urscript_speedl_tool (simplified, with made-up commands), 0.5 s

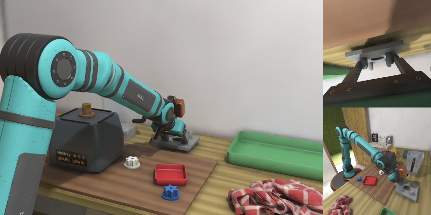R 66 493 1307, 29 68 67, -92 0 40, 87. Camera 539, 1 28 96, 100 -3 0

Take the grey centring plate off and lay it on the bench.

speedl(in_tool([0.001, 0.001, 0.002, 0.00, 0.00, 0.00]), a=5)
rq_move(77)
